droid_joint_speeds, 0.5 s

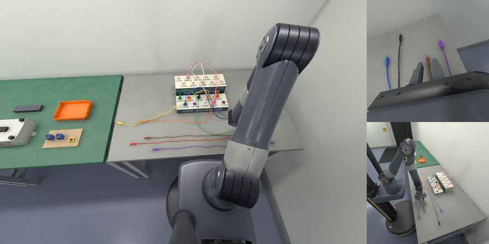R joints 14 50 120 -100 46 -13, 354 -237 60, 7 -74 -66, -100 -9 0, 26. Torso joints 531. Base. Camera 8 155 740, 50 1 -87, 3 -100 0

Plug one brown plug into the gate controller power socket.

[0.01, 0.04, -0.01, -0.04, 0.00, 0.04, 0.77, 0.000, 0.000, 0.000, 0.000]
